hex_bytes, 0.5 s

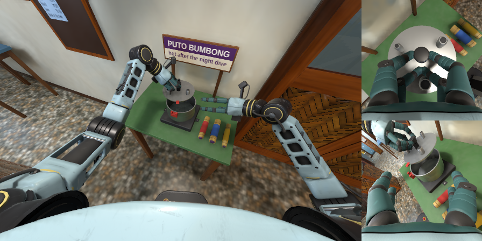R 141 388 358, -67 48 57, 74 50 45, 112, tips 19 -66 131, 19 66 131, -19 66 131, -19 -66 131. L -28 411 506, 55 81 21, 35 0 -94, 22, tips 18 19 130, 19 -20 131, -19 -4 130, -19 5 130. Camera 628, 0 82 57, 100 0 0

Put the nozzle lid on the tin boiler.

80080080080080080000080080080080080080080080080080080080079B9018E15E7803AD9EF6800800800800800800800800800800800800
